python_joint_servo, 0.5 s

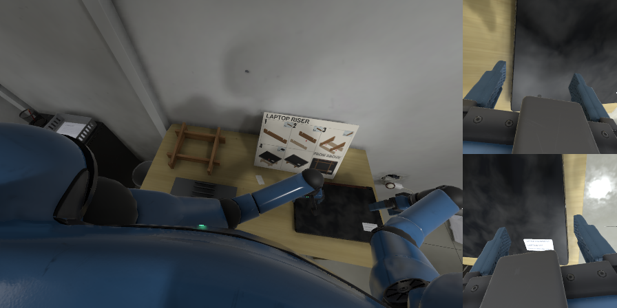R joints 47 35 56 9 -102 -55, 453 -563 829, -4 25 -97, 15 -95 -26, 94. L joints -52 25 72 7 -84 61, 403 -238 829, 4 -26 -97, 15 -95 26, 94. Torso joints 693. Base. Camera 95 20 1603, 49 15 -86, 29 -96 0
right.servo_j([0.815, 0.607, 0.970, 0.152, -1.787, -0.955])
right.gripper.move(0.094)
left.servo_j([-0.902, 0.435, 1.256, 0.127, -1.461, 1.059])
left.gripper.move(0.094)
torso.move(0.693)
base.move(0.000, 0.000, 0.000)

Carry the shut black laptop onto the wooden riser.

right.servo_j([0.811, 0.619, 0.871, 0.150, -1.701, -0.963])
left.servo_j([-0.903, 0.447, 1.158, 0.129, -1.376, 1.049])
